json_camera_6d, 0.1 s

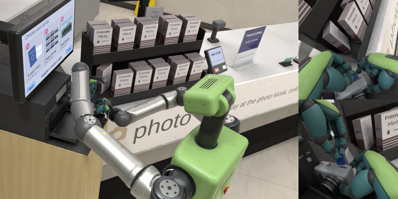R -284 42 1623, -89 22 40, 13 -73 67, 23, tips 15 20 124, 15 70 125, 6 45 63, -10 43 56, -22 42 51. L -281 -17 1590, -17 80 58, -22 54 -81, 0, tips 15 -41 124, 22 -55 124, 5 -51 125, -10 -43 56, -22 -42 51. Camera 1069, 17 -80 -58
{"right": {"position": [-0.284, 0.042, 1.623], "rotation": [-0.436, -0.651, -0.621, 0.126, -0.727, 0.675], "gripper": 0.023, "thumb": [0.015, 0.020, 0.124], "index": [0.015, 0.070, 0.125], "middle": [0.006, 0.045, 0.063], "ring": [-0.010, 0.043, 0.056], "little": [-0.022, 0.042, 0.051]}, "left": {"position": [-0.281, -0.017, 1.590], "rotation": [0.960, 0.268, -0.081, -0.220, 0.543, -0.810], "gripper": 0.000, "thumb": [0.015, -0.041, 0.124], "index": [0.022, -0.055, 0.124], "middle": [0.005, -0.051, 0.125], "ring": [-0.010, -0.043, 0.056], "little": [-0.022, -0.042, 0.051]}}

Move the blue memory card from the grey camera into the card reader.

{"right": {"position": [-0.285, 0.042, 1.624], "rotation": [-0.436, -0.652, -0.621, 0.129, -0.728, 0.674], "gripper": 0.008, "thumb": [0.017, 0.042, 0.118], "index": [0.018, 0.048, 0.118], "middle": [0.006, 0.045, 0.063], "ring": [-0.010, 0.044, 0.055], "little": [-0.021, 0.041, 0.052]}, "left": {"position": [-0.282, -0.019, 1.589], "rotation": [0.960, 0.267, -0.082, -0.220, 0.542, -0.811], "gripper": 0.000, "thumb": [0.017, -0.061, 0.115], "index": [0.022, -0.049, 0.121], "middle": [0.005, -0.041, 0.119], "ring": [-0.011, -0.043, 0.056], "little": [-0.021, -0.041, 0.052]}}
